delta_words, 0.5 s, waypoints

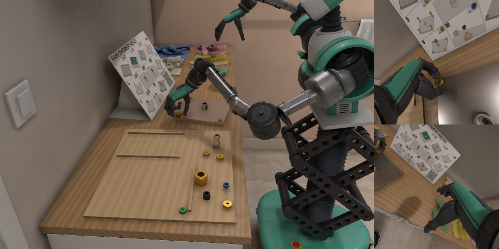R 190 386 1502, 0 100 0, -100 0 10, 96, tips 15 -12 123, 21 106 124, 4 106 125, -13 107 122, -28 104 102. L -51 589 1152, 0 100 1, 100 0 2, 32, tips 14 -24 125, 24 -71 126, 6 -70 125, -10 -40 66, -21 -39 60. Base. Camera 625, -1 49 87, 100 3 0

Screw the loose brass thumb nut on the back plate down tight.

R right 0 L right 0 tipaway 0 close 3t501499500i500502500m500502499r500500501l501500499
